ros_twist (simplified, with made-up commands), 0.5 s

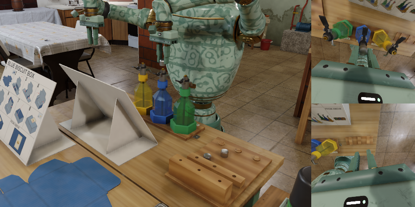R 392 -407 308, 2 -1 -100, 0 -100 1, 22. L 407 -16 283, 1 0 -100, -21 -98 0, 26. Base. Camera 1355 536 590, -77 -48 -42, -53 85 1

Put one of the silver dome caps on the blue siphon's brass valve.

right_twist: {linear: {x: 0.000, y: 0.000, z: 0.000}, angular: {x: 0.00, y: 0.00, z: 0.00}}
right_gripper: {position: 0.022}
left_twist: {linear: {x: -0.002, y: 0.000, z: -0.025}, angular: {x: 0.00, y: 0.00, z: 0.00}}
left_gripper: {position: 0.000}
cmd_vel: {linear: {x: 0.000, y: 0.000}, angular: {z: 0.000}}
